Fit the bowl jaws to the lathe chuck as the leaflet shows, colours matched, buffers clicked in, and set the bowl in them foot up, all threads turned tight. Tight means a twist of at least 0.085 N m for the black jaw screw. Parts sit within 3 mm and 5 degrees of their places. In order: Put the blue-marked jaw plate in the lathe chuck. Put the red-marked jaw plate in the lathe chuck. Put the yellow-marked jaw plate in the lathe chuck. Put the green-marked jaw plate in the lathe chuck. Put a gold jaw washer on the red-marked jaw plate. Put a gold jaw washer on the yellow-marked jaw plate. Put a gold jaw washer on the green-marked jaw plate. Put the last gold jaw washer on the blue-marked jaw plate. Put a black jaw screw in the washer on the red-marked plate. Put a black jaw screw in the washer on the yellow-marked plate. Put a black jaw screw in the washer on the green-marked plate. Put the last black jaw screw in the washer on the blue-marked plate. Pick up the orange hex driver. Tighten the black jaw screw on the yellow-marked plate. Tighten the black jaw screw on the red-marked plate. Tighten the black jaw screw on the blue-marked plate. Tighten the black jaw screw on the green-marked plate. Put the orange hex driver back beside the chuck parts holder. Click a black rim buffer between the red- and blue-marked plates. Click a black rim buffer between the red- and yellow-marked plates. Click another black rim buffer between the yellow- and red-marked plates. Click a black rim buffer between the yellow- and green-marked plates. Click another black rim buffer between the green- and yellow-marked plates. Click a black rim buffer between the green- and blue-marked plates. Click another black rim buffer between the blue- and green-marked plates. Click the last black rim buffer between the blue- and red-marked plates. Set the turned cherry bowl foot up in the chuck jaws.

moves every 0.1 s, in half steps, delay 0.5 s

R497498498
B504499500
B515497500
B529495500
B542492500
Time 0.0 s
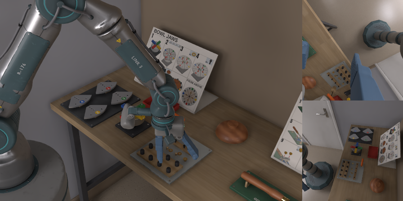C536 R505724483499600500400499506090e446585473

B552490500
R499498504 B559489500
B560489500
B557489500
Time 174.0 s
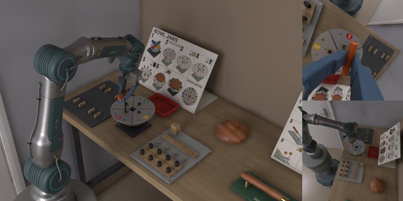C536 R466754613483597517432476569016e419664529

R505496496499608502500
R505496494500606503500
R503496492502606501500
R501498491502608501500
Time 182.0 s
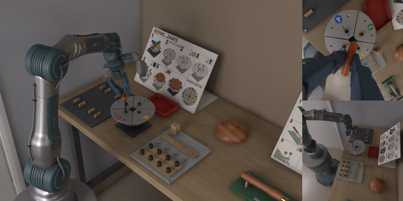C536 R471753611525597497597475492016e415664530

R492496501500394500500
R490496500500394500500
R490496500500394500500
R490496497500392500500
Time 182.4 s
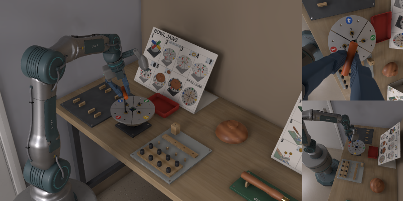C536 R471752612523597507592476532016e413663526

R488498493500388500500
R487498491500386500500
R488496489500384500500
R491498489500384500500
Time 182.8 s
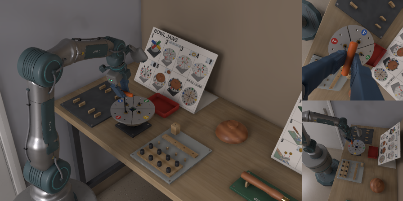C536 R469752613508597522534476591016e413663522

R492498487500384500500
R493498485498384499500
R496498485498384499500
R497498483498384499500
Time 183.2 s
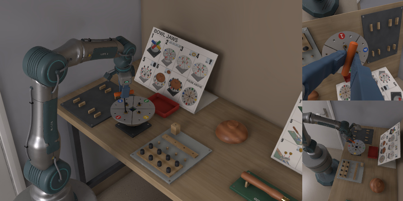C536 R466752612489597522456476586016e418664526

R500498483498384499500
R503496485498384499500
R505496489498384499500
R505498489498384499500
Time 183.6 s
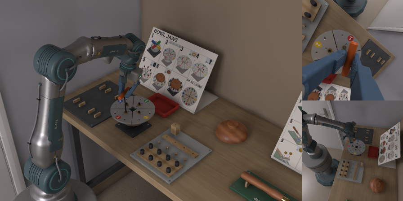C536 R465752610477597507406476523016e424666534

R507498490497384498500
R508496493500384497500
R508496496500384497500
R508496496500392497500
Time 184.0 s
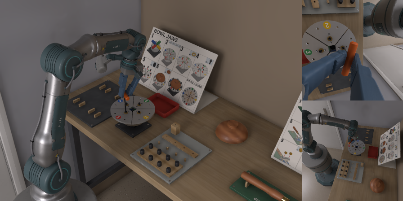C536 R466751607479597489416476452016e425668539

R507496500500410497500
R503496500500436500500
R500496500500468500500
hold
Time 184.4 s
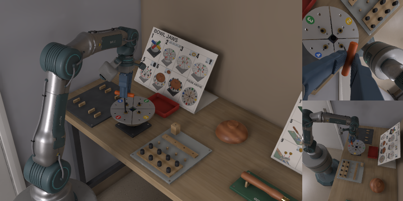C536 R468751606497597476492476403016e422668540

hold
R499500509500500497500
R499500519498500496500
R498502516
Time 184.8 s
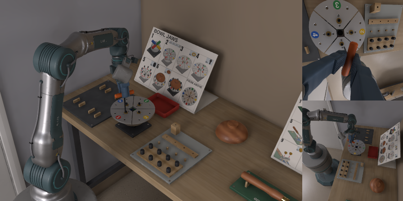C536 R470751606510597478544476414016e419667538

R496506505498500499500
R498508496
R498508496501504498500
R497504498500526500500
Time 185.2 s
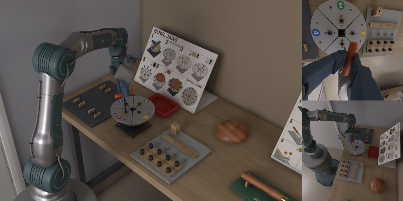C536 R470751607513597478548475416016e420667539

R494500495500554500500
R492498494500582500500
R489498495502600501500
R488498496502608501500
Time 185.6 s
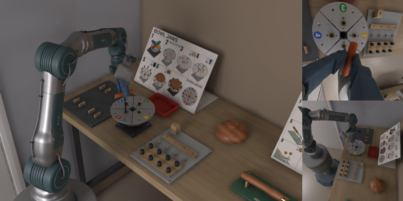C536 R470753609514596477547474416016e420668541

R487498498502610501500
R487498501500610500500
R489498502500610500500
R489498505500610500500
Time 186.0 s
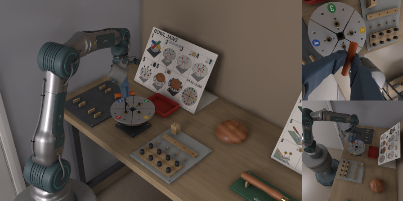C536 R469754608505597474514474404016e422669543

R491498506500610500500
R495498506500610500500
R497498508500610500500
R498498506500610500500
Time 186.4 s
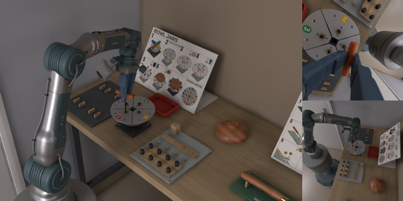C536 R467754609483597481433475430016e427670543

R500498507498610499500
R502498507498610499500
R504498505498610499500
R505498504500610500500
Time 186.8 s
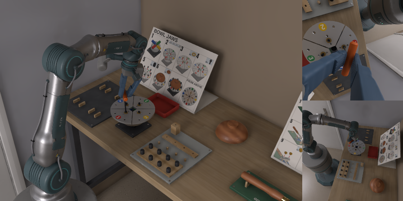C536 R466754611475597500403475501016e425667536

R506498502499610502500
R507496500499610502500
R507496498499608502500
R506496495499606502500
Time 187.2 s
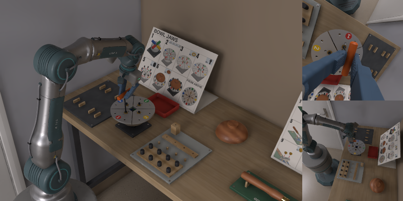C536 R466754613483597518435475572016e419664528

R506496495499606502500
R505498494500604500500
R503498492502604501500
R504498491500606503500
